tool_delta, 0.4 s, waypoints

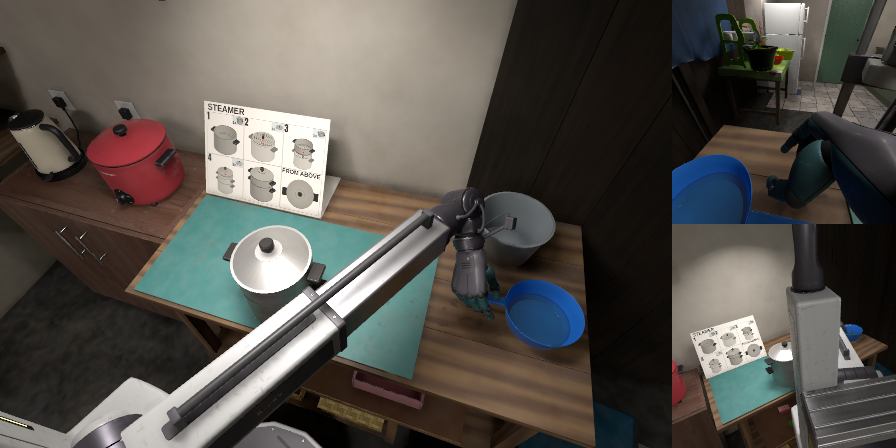R 290 764 389, 51 81 -28, -48 0 -88, 19, tips 15 21 122, 15 74 123, 6 36 87, -9 31 78, -18 32 70. Base. Camera 889, -5 77 64, 100 7 0

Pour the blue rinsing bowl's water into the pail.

R500500501500500500499t500500500i500501500m500500500r500500499l500500501 B527547498
